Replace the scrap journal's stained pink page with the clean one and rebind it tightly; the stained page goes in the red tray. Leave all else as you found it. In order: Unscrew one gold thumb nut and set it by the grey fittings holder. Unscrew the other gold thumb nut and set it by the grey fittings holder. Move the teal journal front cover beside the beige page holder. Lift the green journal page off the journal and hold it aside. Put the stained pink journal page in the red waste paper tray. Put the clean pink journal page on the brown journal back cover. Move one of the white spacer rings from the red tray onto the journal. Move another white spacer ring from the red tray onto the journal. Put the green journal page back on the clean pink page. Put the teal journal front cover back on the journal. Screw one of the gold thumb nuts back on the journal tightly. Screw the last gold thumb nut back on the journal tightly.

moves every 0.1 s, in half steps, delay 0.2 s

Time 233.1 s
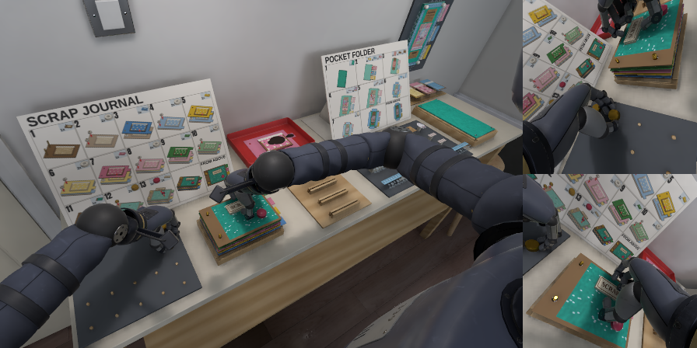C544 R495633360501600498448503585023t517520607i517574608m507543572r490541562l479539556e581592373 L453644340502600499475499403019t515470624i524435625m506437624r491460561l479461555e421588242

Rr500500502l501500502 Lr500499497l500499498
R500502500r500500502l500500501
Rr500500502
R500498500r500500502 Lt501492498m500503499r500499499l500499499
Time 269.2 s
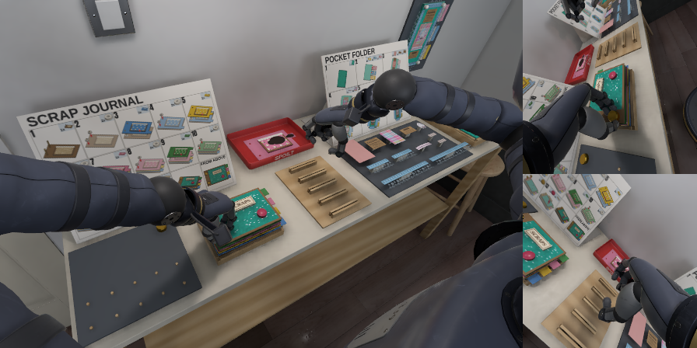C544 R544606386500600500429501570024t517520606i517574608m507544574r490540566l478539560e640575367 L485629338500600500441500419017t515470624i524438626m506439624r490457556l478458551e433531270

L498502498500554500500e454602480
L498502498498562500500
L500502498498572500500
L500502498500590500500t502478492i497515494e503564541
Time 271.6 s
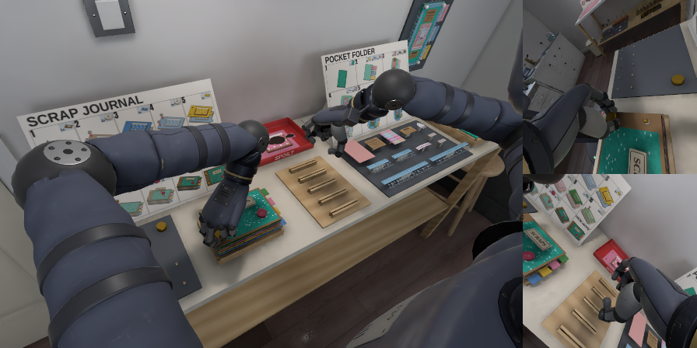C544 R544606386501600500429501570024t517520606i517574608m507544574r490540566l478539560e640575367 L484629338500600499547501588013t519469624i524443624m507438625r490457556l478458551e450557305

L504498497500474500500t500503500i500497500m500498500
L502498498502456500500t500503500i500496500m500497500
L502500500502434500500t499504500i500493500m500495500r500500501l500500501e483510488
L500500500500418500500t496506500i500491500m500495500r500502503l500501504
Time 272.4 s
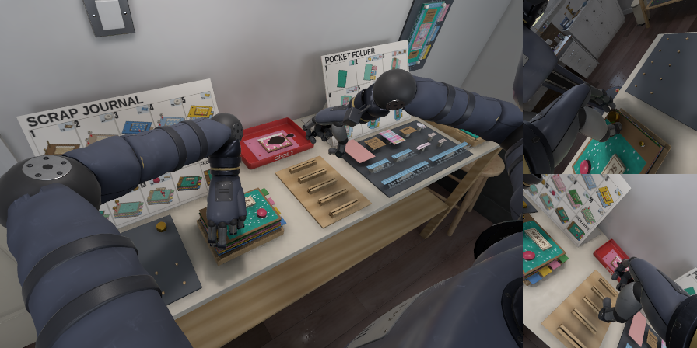C544 R544606386500600500429501570024t517520606i517574608m507544574r490540566l478539560e640575367 L485629338500600500476500597032t517477624i524430625m507430625r490458559l478459554e443561299

L500498500500454498500t499500500r500500502l500500502
Lr500500502
Ll501500501
Lr500500502l501500501
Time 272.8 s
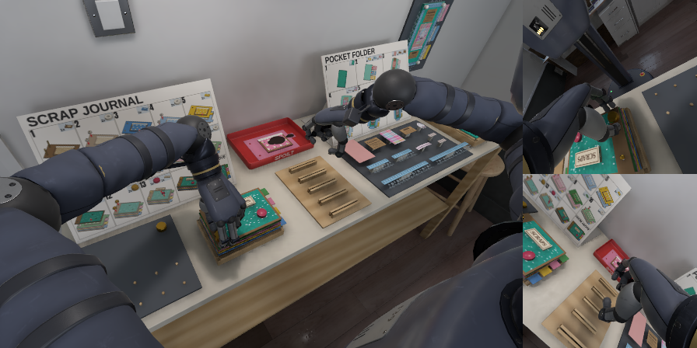C544 R544606386501600500429501570024t517520606i517574608m507544574r490540566l478539560e640575367 L485629338500600500436500577032t515476624i524430625m507430625r490459564l478460558e438562293

Lt500495500i500505500m499505500r500501502l501501501
Li500510500r500501501
L500502500i500504500m500505500
Lt500496500i500505500m500505500
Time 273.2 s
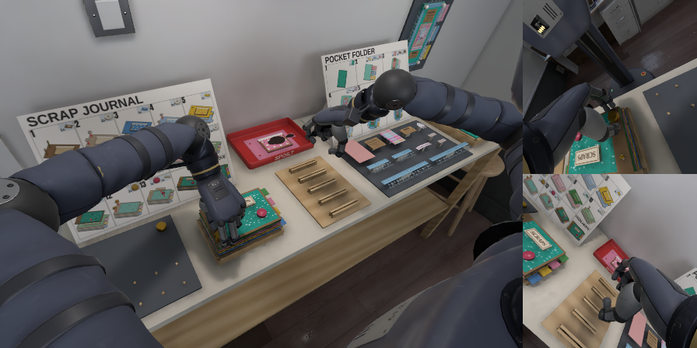C544 R544606386500600500429501570024t517520606i517574608m507544574r490540566l478539560e640575367 L485629338500600500437500577027t515474624i524432625m506433626r490459566l479461559e438562293

Lt499500500i499501500m500502500
Lt501490497i499506499m500505498r500500499l500500499
Lt502480493i498510497m500509495r500500497l501500497
Lt502475491i498512496m499512495
Lt501483495i499508498m499508497r500500497
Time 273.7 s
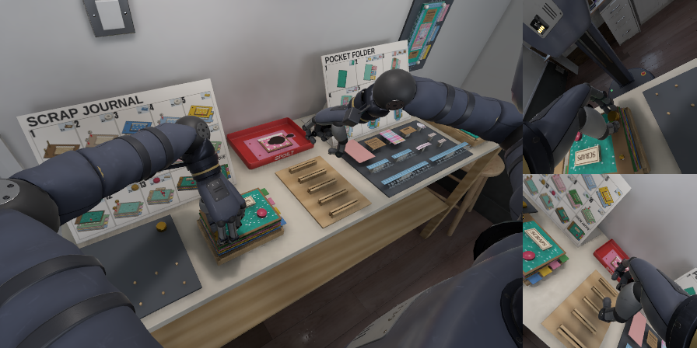C544 R544606386500600500429501570024t517520606i517574608m507544574r490540566l478539560e640575367 L485629338500600500437500577019t515471624i524438625m506437625r490460565l479461559e438562293

Li499508497r500500497l501500497
hold
Lr500500497
Lr500499497l500500498
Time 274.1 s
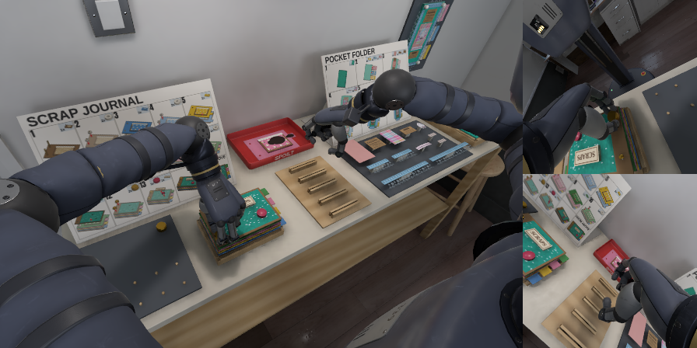C544 R544606386500600500429501570024t517520606i517574608m507544574r490540566l478539560e640575367 L485629338500600500437500577017t516470624i524439625m506437625r490460562l479461555e438562293

hold
L500500498500508500500
L500500498500536500500t500484495r500499498l500499499e519498522
L500502500500562500500
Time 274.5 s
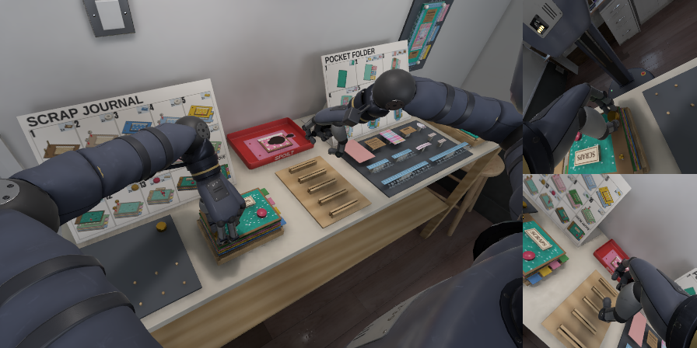C544 R544606386501600500429501570024t517520606i517574608m507544574r490540566l478539560e640575367 L485629338500600500438500579017t516470624i524439625m506437625r490459558l479461553e438562293

L502502500500572500500t500482494m500508496e536494537
L500502500500574500500t499479493i498509497m501509496r499499499l500499499
L500502498500574500500t496477491i498511496m501510495
L500502498500574502500i498512496l500499499e529486524
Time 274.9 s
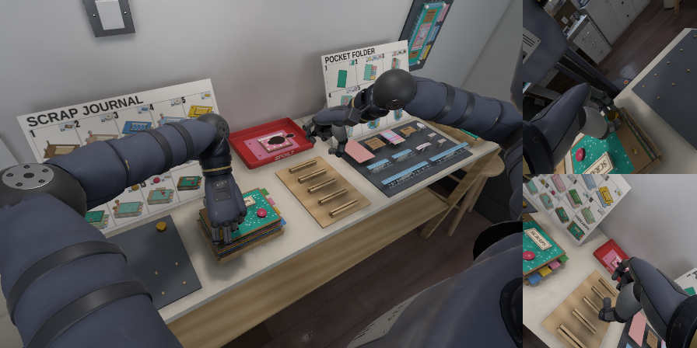C544 R544606386500600500429501571024t517520606i517574608m507544574r490540566l478539560e640575367 L485629338501600500482500598016t520469624i524438625m505438624r490458557l479460552e444561300

L500502500500574502500t494478491r500499499
L502500498498566500500t492479492i498509497m499511495l500499500
L504500498498540500500
hold
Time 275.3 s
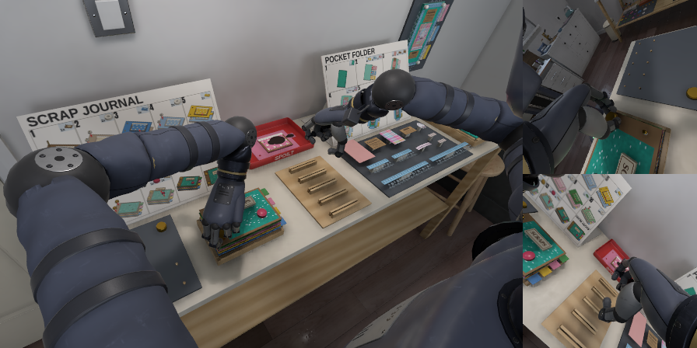C544 R544606386501600500429501570024t517520606i517574608m507544574r490540566l478539560e640575367 L484630338500600500533500594012t522466623i523442624m506438624r490457556l478459551e449559304

Lt489481492
hold
L502500500t487481492
hold
L502500498t486482492i499507497m501512495
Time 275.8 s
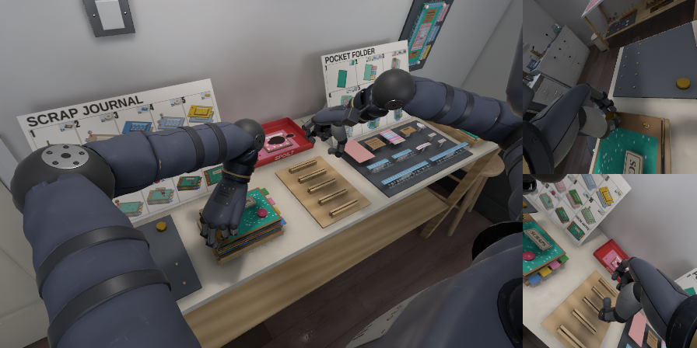C544 R544606386501600500429501570024t517520606i517574608m507544574r490540566l478539560e640575367 L484630338500600500539500592011t522466623i523441624m505438624r490457556l478458551e450559304

hold
L502500496t494487495i500505498m501510496
Lt497495499i500501500m500503499
Lt501500500i500499501m499499500
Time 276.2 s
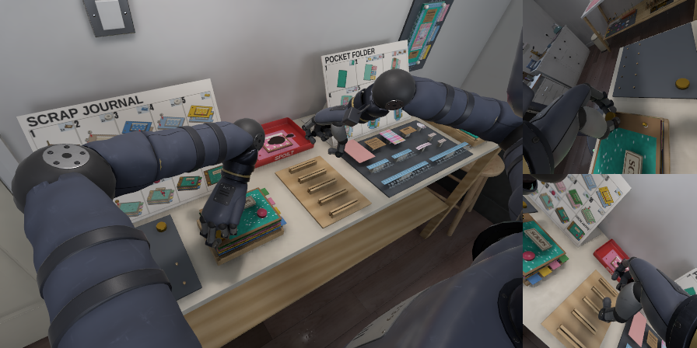C544 R544606386501600500429501570024t517520606i517574608m507544574r490540566l478539560e640575367 L484629339500600499539501592012t520467623i523442624m506437625r490457556l478458551e450559304

Lt500501500i499497500m499498500
Lt499502500i499496500m499496500
Lt498503500i500496500m500495500
Lt495510501i501489501m501491501r500502504l501502502
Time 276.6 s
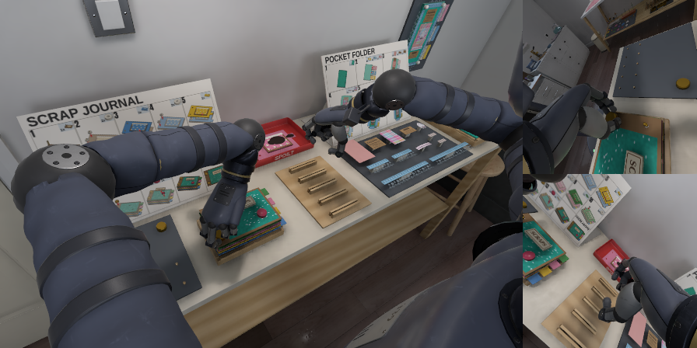C544 R544606386500600500429501570024t517520606i517574608m507544574r490540566l478539560e640575367 L484629338500600499539501592016t522469623i523439624m505435625r490457556l478458551e450559304

Lt493512501r500501504l500501503
Lt492512501m501494501r500502507l501502506
Lt493510500i500497500m501496500l500501504
Lm501500500r500500504
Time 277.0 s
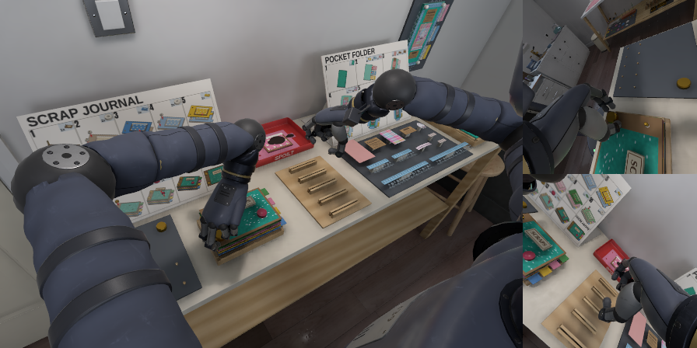C544 R544606386500600500429501570024t517520606i517574608m507544574r490540566l478539560e640575367 L485629338500600499539500592034t517477624i524429625m505427625r490459559l478460553e450559304

Lr500500502l500500502
L500500500r500500502
L502496498t500501501
L502490498t500500501r500500501l501500501
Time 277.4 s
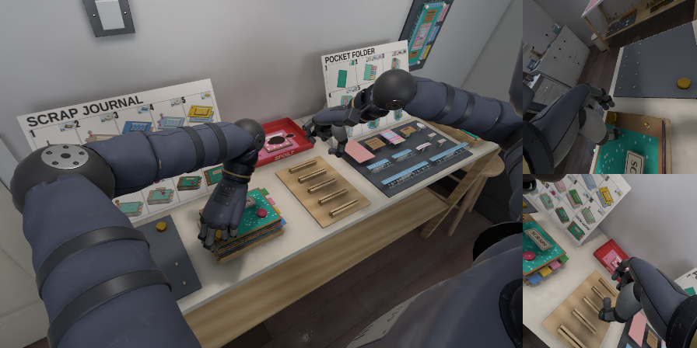C544 R544606386500600500429501570024t517520606i517574608m507544574r490540566l478539560e640575367 L484629338500600500539500592042t512484624i524427625m506426625r490459564l478461558e450559304

L500482500500492500500t502496501r500500501l501500501
L494476501500482500500t503495500
L483476504500466500500e493472489
L477480505500448500500e490468485
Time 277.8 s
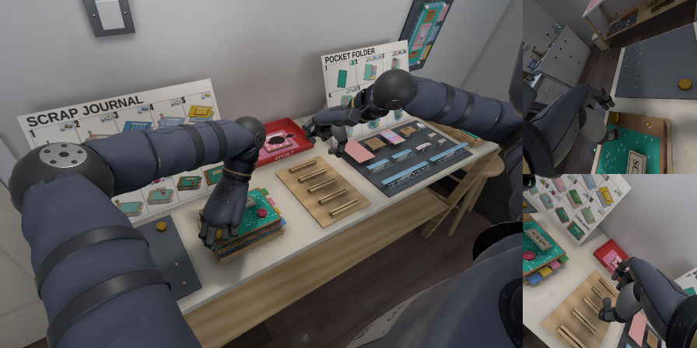C544 R544606386500600500429501570024t517520606i517574608m507544574r490540566l478539560e640575367 L485627338500600500535500593041t513483625i524427625m506426625r490459566l479461559e449557304

L471486509500430500500e478490479
L467492510500420500500e467508472
L463496510500416500500e462510465
L461498509500416500500e460508461
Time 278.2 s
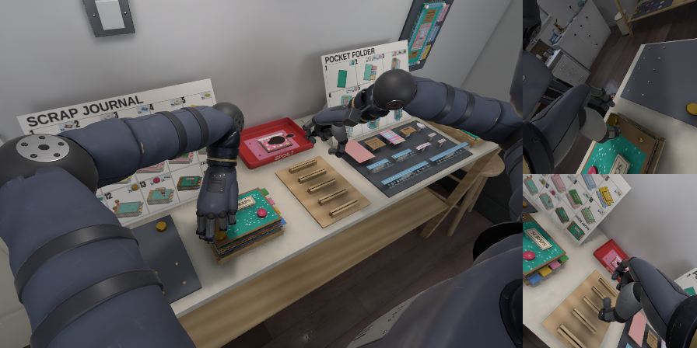C544 R544606386500600500429501570024t517520606i517574608m507544574r490540566l478539560e640575367 L480623340500600500494500600039t515480624i524427625m506426625r490459566l479461559e445554299

L460500513500416500500e457518455
L458504515500416500500e457522453
L455508519500416500500e462512451
L453510521500416500500e464508449
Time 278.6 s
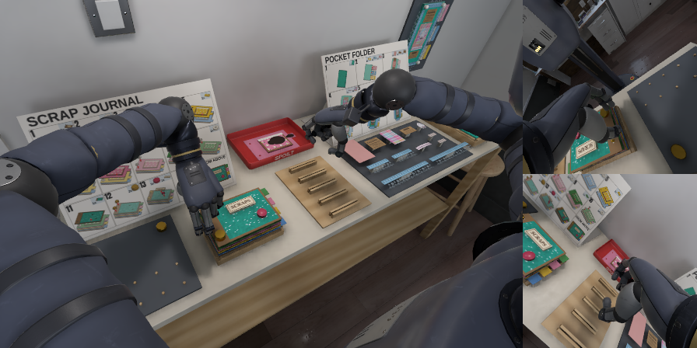C544 R544606386500600500429501570024t517520606i517574608m507544574r490540566l478539560e640575367 L471623342500600499436500577039t515480624i524427625m506426625r490459566l479461559e436558291

L453510521502414500500e464506447
L453510519502416500500e466502446
L453510521502416500500
L453510521500416500500
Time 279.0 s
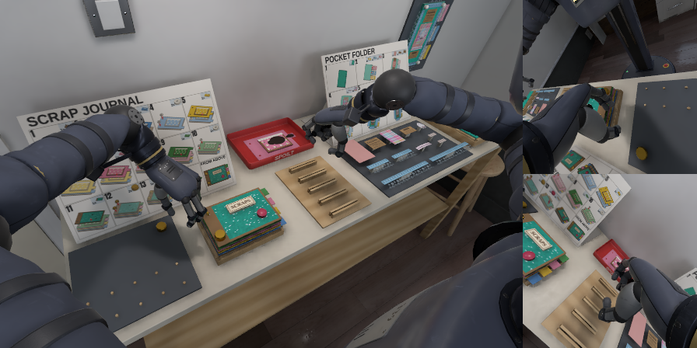C544 R544606386500600500429501570024t517520606i517574608m507544574r490540566l478539560e640575367 L461625346500600499403500524039t515480624i524427625m507426625r490459566l479461559e429559280

L453512519500416500500e476496447
L457512519500416500500e480488445
L468514514500416502500e484482450
L477518509500416502500
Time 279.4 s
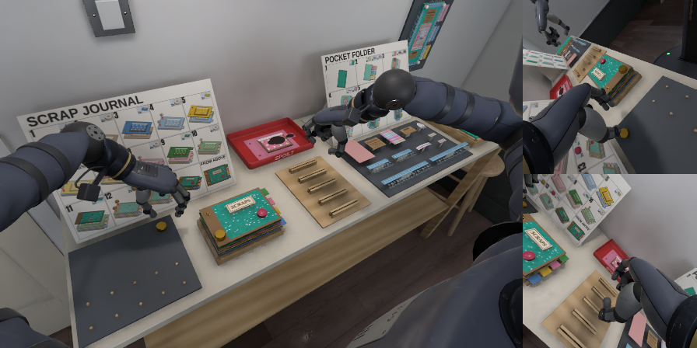C544 R544606386501600500429501570024t517520606i517574608m507544574r490540566l478539560e640575367 L451627351501600499407500462039t515480624i524427625m507426625r490459566l479461559e424558269

L487522507500418500500e491484461
L496528503500422500500e498476480
L500528502500436500500e503472492
L502526500500452500500e505478505
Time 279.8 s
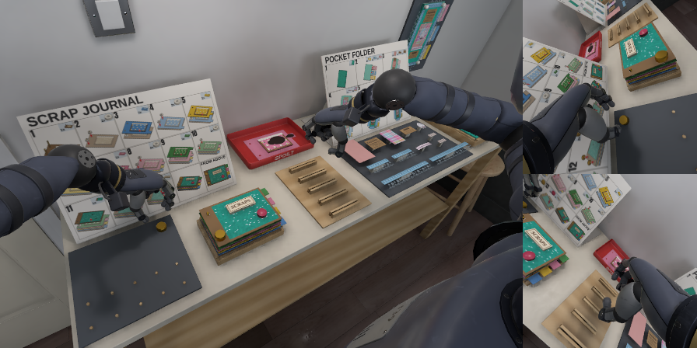C544 R544606386501600500429501570024t517520606i517574608m507544574r490540566l478539560e640575367 L446632353501600498446499416039t515480624i524427625m507426625r490459566l479461559e422554261

L502524500500472500500e503494506
L502518500500488500500e500504502
hold
hold
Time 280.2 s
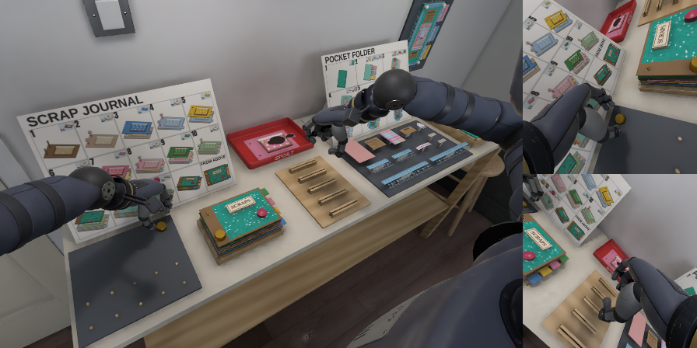C544 R544606386500600500429501571024t517520606i517574608m507544574r490540566l478539560e640575367 L447637353502600499474499403039t515480624i524427625m507426625r490459566l479461559e423552262

hold
L500504500
L498510500e498512500
L498518500e496520500
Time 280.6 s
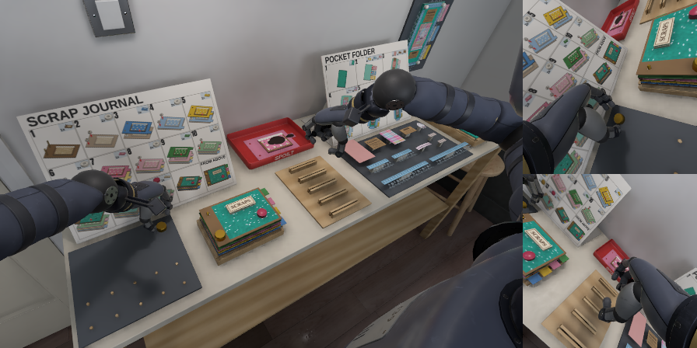C544 R544606386500600500429501570024t517520606i517574608m507544574r490540566l478539560e640575367 L447638353502600499474499403039t515480624i524427625m507426625r490459566l479461559e423552262

L498522500e496522500
L500522498e496522500
L500518500e496522498
L498512500e497518496
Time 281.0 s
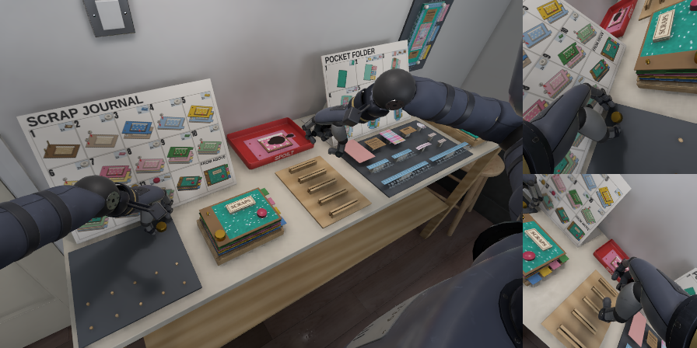C544 R544606386500600500429501570024t517520606i517574608m507544574r490540566l478539560e640575367 L446642353502600498474499403039t515480624i524427625m507426625r490459566l479461559e422557262

L500506500e498512498
Le498504496
hold
hold
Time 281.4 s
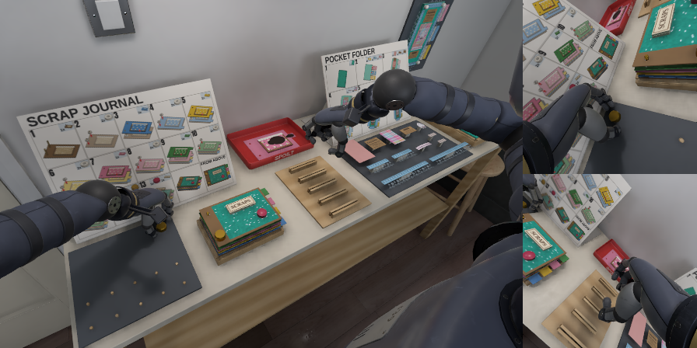C544 R544606386500600500429501570024t517520606i517574608m507544574r490540566l478539560e640575367 L446644353502600499474499403038t515480624i524427625m506427625r490459566l479461559e422560261

hold
Lt500492500i500507500m500508500
Lt500488500i500511500m500512500
Lt500497500i500503500m500503500
Lt501494499i500502500m500502499r500500499l500500499
L498502500t501491498i499504499m500503499r500500497l500500497
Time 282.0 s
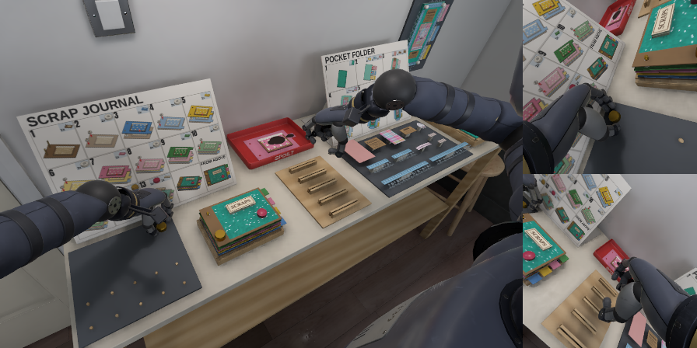C544 R544606386500600500429501570024t517520606i517574608m507544574r490540566l478539560e640575367 L446644353502600499474499403023t515472625i524435625m506435625r490459566l479461559e422560261

Lt501491498
L500502500r500500497
Li500505499m500503499r500500497l501499498
Lt501493498l501499498
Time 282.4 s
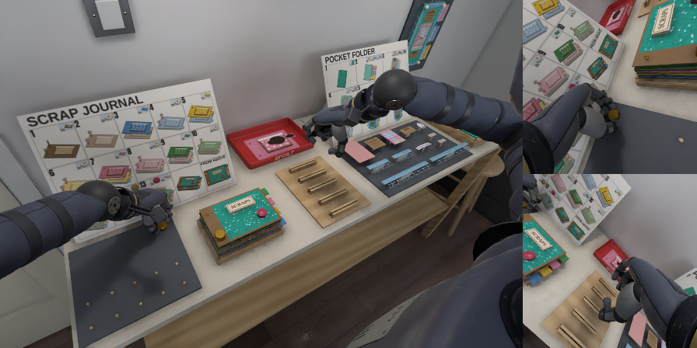C544 R544606386500600500429501570024t517520606i517574608m507544574r490540566l478539560e640575367 L446644353502600499474499403019t515469624i523434625m506437625r490460563l479461556e421560261

Lr500500497l501499498
Lr500500497l500500498
hold
Lr500499497l500500498
hold
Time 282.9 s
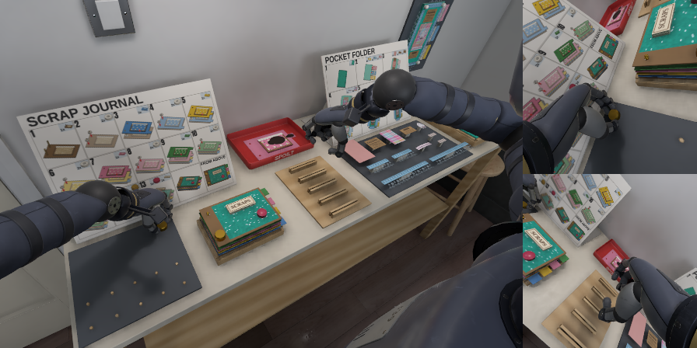C544 R544606386500600500429501570024t517520606i517574608m507544574r490540566l478539560e640575367 L446644353502600499474499403018t515469624i524435625m507437624r490460559l479460553e421560261

hold
Li499505499r500499499l500499499
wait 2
Lr499499499
L500498500
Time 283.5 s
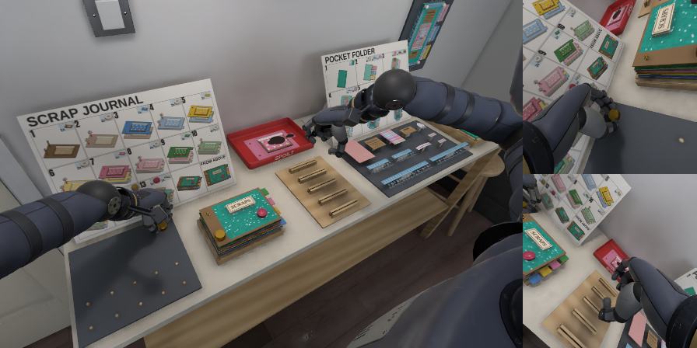C544 R544606386500600500429501570024t517520606i517574608m507544574r490540566l478539560e640575367 L446644353502600499474499403018t515469624i524435625m507437624r490458557l478459551e421560261

L500490500500496500500
L502478500500490500500t501495499m500502500e497498490
L508462499500476502500t501496499m500501500r500500501l500500501e496498483
L515446496500460502500i499504499e496494481
L520440498500444502500r500500502e497496488
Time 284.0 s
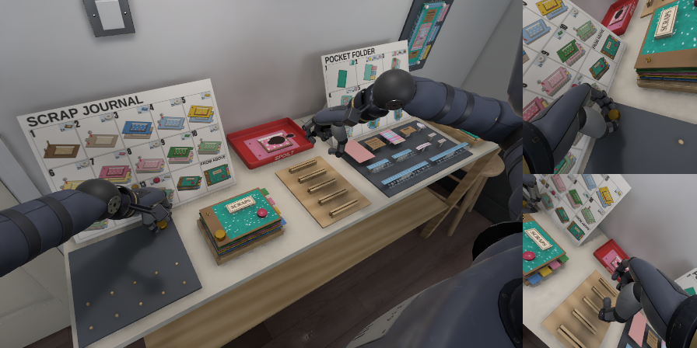C544 R544606386500600500429501570024t517520606i517574608m507544574r490540566l478539560e640575367 L446641353502600499480499402019t515469624i524435625m507437625r490457556l478458551e421559259

L522442499502430502500t501494499i499504499r500500501e502500504
L524456499502422502500t501493499i500505499m500502499e509496529
L524470499500418502500r500500499e514490550
L526484499500416500500t501492498i500506499m499503499r500499498l501500499e525490574
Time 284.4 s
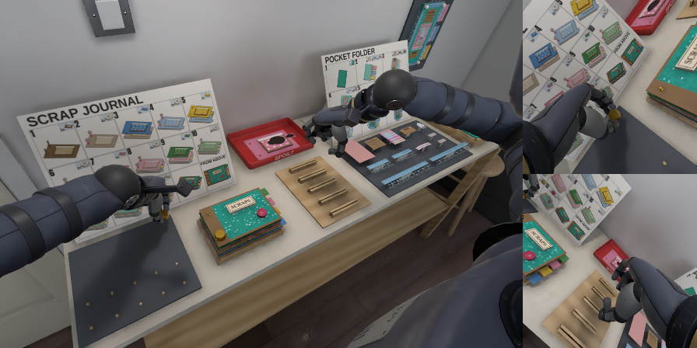C544 R544606386501600500429501570024t517520606i517574608m507544574r490540566l478539560e640575367 L451629352501600500523500403019t515470624i523435625m507437625r490458558l478458552e421558260

L528490499500414500500e530492582
L529492497498414500500l500500499e540496589
L529494497496414500500e548488590
L529494497498414502500e552490587
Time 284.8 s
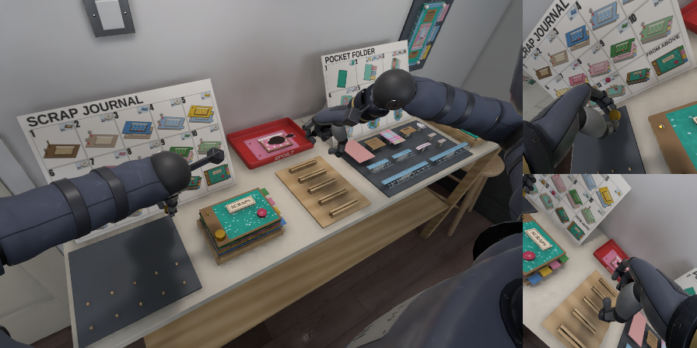C544 R544606386501600500429501570024t517520606i517574608m507544574r490540566l478539560e640575367 L456625352501600501576500435018t515469624i524435626m506438625r490457556l478458551e427557275

L531494496498416502500e553496579
L537498494496418500500e558490573
L543500495496418500500t501492498i498507498e568468571
L549502496498424500500e577450566
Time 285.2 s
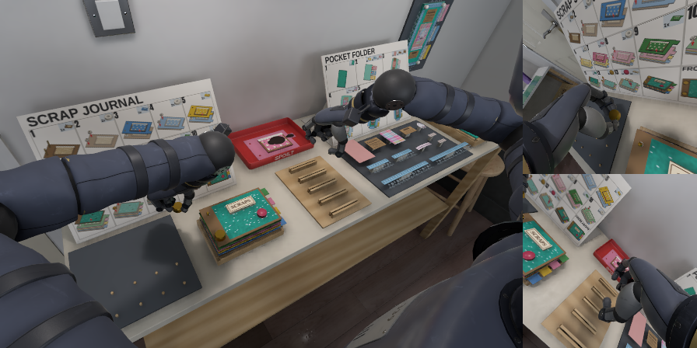C544 R544606386501600500429501571024t517520606i517574608m507544574r490540566l478539560e640575367 L462624351500600501600500491018t515469624i524435626m506438624r490457556l478458551e438555292

L551504494500434500500e566466552
L545506495500448500500e546494538
L531506496498464500500
L516504498498480498500
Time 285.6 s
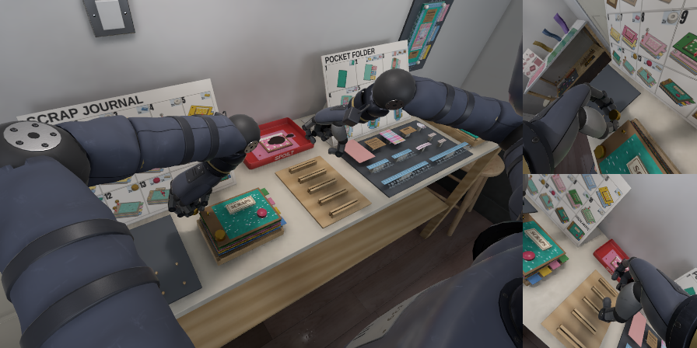C544 R544606386500600500429501570024t517520606i517574608m507544574r490540566l478539560e640575367 L472624350500600500591500542018t515469624i524435626m506438624r490457556l478458551e451549303

L508502499500492498500t501493499i499506499m501501500
Lt501495499i499505499r500501501l501500501
Lt501494499
Lr500501502l501501502
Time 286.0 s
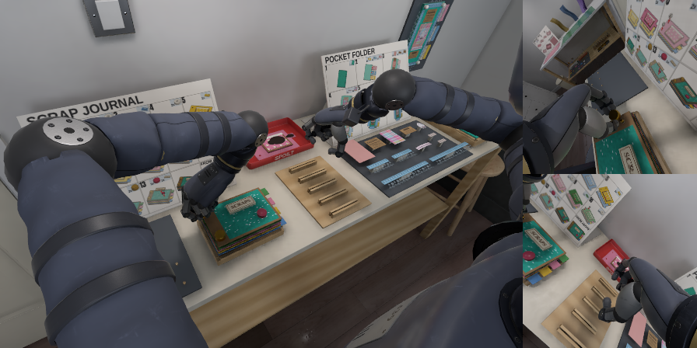C544 R544606386501600500429501570024t517520606i517574608m507544574r490540566l478539560e640575367 L475625350500600500584500554018t515469624i523435626m506438625r490457556l478458551e453550305

hold
L502500502504500497500
L503502504511500495500
L505504507515500494500
L505506507515500494500
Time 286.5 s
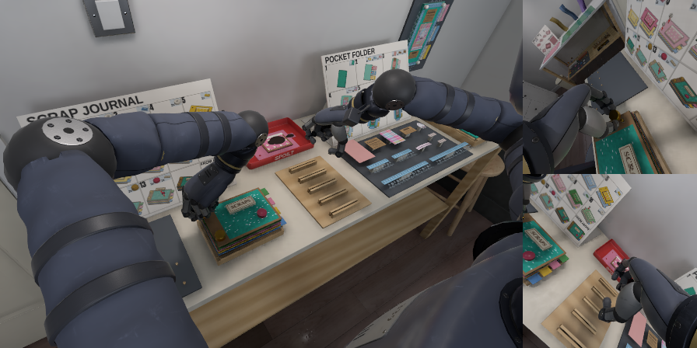C544 R544606386500600500429501570024t517520606i517574608m507544574r490540566l478539560e640575367 L476625351502600502584497554018t515470625i523435626m507438625r490458558l478459553e451550304

L505506507511500495500
L502506502
L502508500502500498500
L500510500
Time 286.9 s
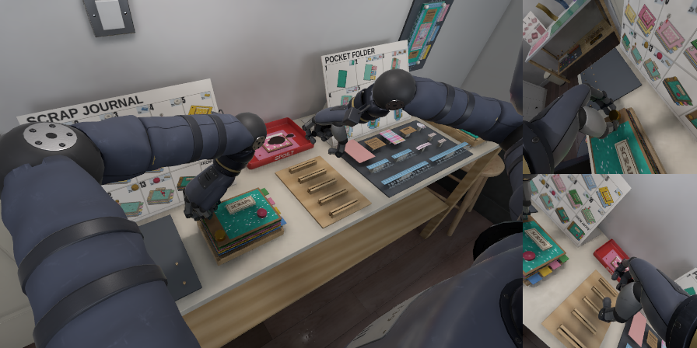C544 R544606386500600500429501570024t517520606i517574608m507544574r490540566l478539560e640575367 L477626352505599511584490553018t515470625i523435626m507438625r490458558l478459553e450551303

L500508500
hold
hold
hold
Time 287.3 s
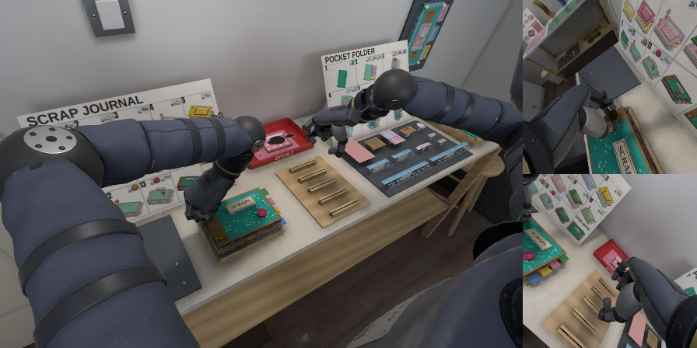C544 R544606386500600500429501570024t517520606i517574608m507544574r490540566l478539560e640575367 L477628352506599512584489553018t515470625i523436626m507438625r490458558l478459553e449552303

hold
hold
L498500500500546500500t501497499i500502499m500501500
L496500500500592500500t501500500i500501500m500501500e474474469
L496500500500612500500t500499500i500501500
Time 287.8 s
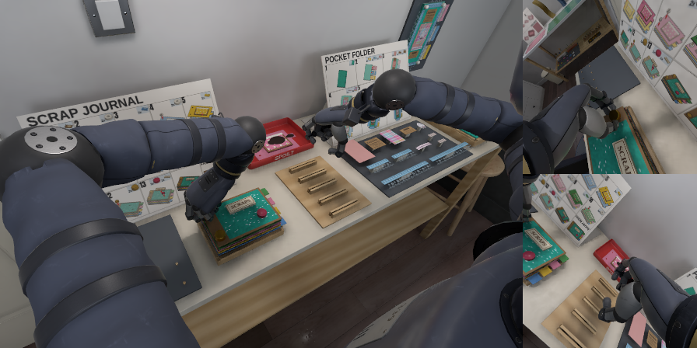C544 R544606386500600500429501570024t517520606i517574608m507544574r490540566l478539560e640575367 L477628353507599511590489542018t515470625i523435626m507438625r490458558l478459553e448551302

L496500502500614500500t499499500i500501500
L496500502500614500500e451488440
L498500502500612500500
L500500502502612502500e456494434
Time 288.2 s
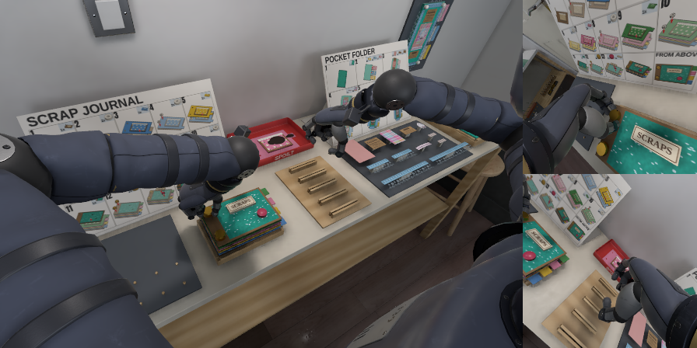C544 R544606386500600500429501570024t517520606i517574608m507544574r490540566l478539560e640575367 L476628352513599502592489462019t515471625i524434626m507439625r490458558l478459553e439547291

L502500504503612506500i500502500m500499500
L504500502505610507500t500498500i499503500
L506500503505606505500e474500451
L504500500505590505500i499504499m500501500e488484466
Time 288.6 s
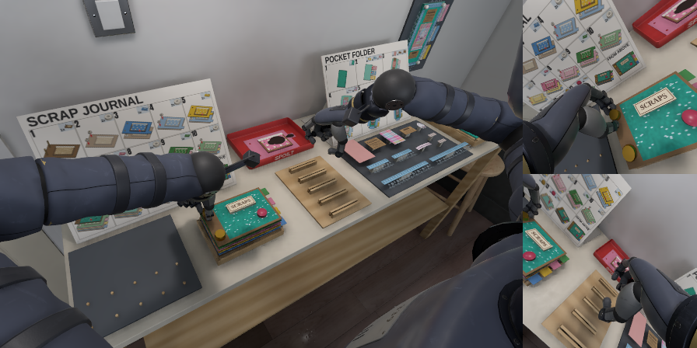C544 R544606386500600500429501570024t517520606i517574608m507544574r490540566l478539560e640575367 L476628353507600494535492407020t515470625i524434627m506437625r490458558l478459553e430547277

L504500498506574503500t500498499m500502499e496480479
L504500498506566501500
L502500500506562501500
L502498500506560501500e480546483
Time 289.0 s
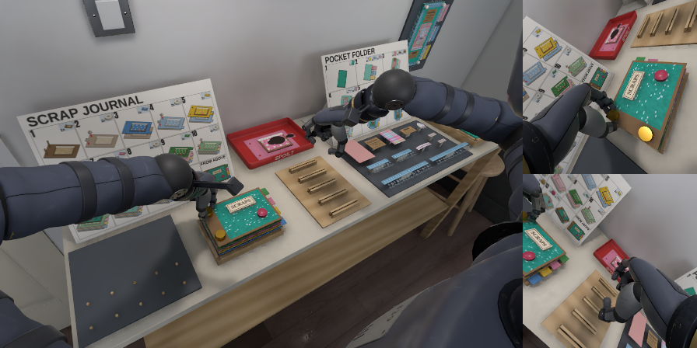C544 R544606386500600500429501571024t517520606i517574608m507544574r490540566l478539560e640575367 L476629353501600496477496403019t514470625i523435626m506437625r490458558l478459553e429544272

L502498498504558498500i500504498m501502499e472584483
L502500496504558498500t501496499m501503499e476594485
L500502498504564500500i501504499m500501500r500501505l500501504e486596496
Re500498500 L500500498502580500500t501493498i500504499m499502499r500502507l500501506e500600514
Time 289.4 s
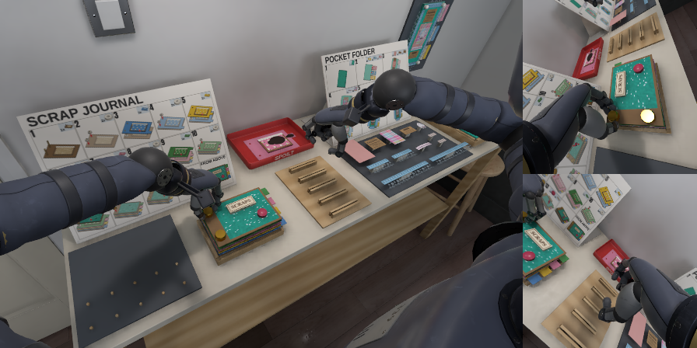C544 R544606386500600500429501570024t517520606i517574608m507544574r490540566l478539560e640575367 L477628353500600499438499421020t514471625i523436625m507437625r490458558l478459553e424557269

L500500496500592500500t502489498i500506499m499504499r500501504l501501503
L500500498500602500500t502487497i499507499m499506498r500499498l501499498
L500500498500610500500i499507498m500506498r500500497l501499497
L502500498500614500500t501489497r500500497
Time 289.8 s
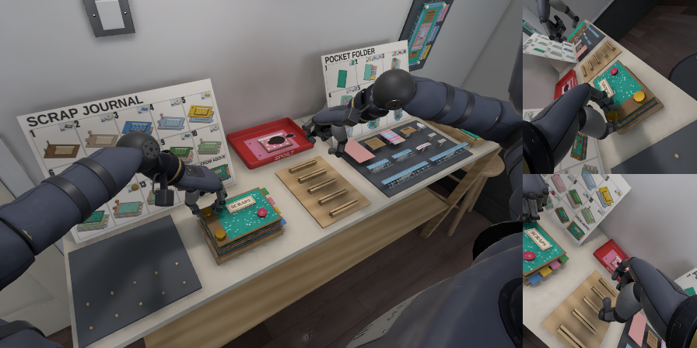C544 R544606386501600500429501571024t517520606i517574608m507544574r490540566l478539560e640575367 L476629353500600499403500474018t514469624i524437626m506437625r490459563l479460557e427573276

L502500498500614500500t501491497i499505498m500504498r500500497l500500498e562494590
L500498498500614500500t501493498i499503499m500502499
L498498498500614502500t501491498m500502499r500499497l500500498e568482575
L500498498500614502500t501488497i499504499m500504499l500499498e568472569
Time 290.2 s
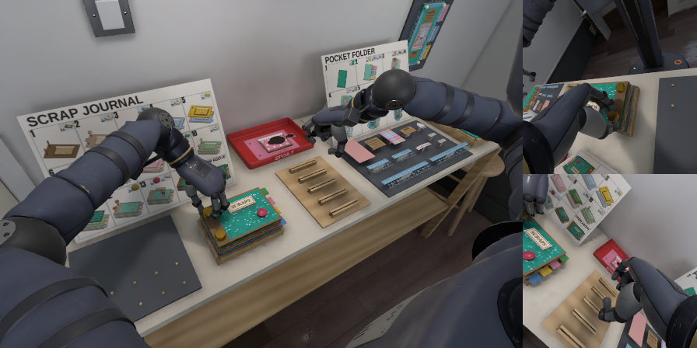C544 R544606386501600500429501570024t517520606i517574608m507544574r490540566l478539560e640575367 L477629353501600500416501554018t514471624i524438625m506438625r490459559l479460553e439574295

L500498498500614502500t501487497e562460556
L498498498502614504500t501486496i499505499r500499499
L498498498502610504500t500487497l500499499e537464527
L498498498500574502500e524464517
